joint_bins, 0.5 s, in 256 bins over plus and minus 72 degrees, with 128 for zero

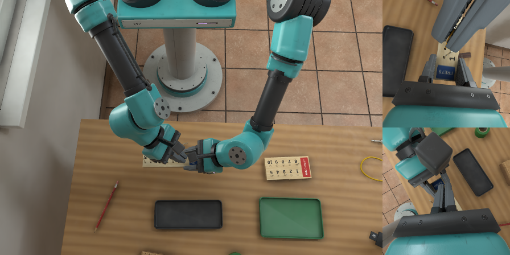R joints -18 48 81 25 27 -74, 746 17 180, 36 60 -71, 90 -42 11, 2. L joints 2 55 83 -141 -50 -120, 741 48 108, 0 -75 -66, -100 0 0, 42. Camera 901 49 972, -29 0 -96, 1 100 0

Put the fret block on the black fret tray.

128 126 131 129 127 128 9 128 128 128 128 128 128 86
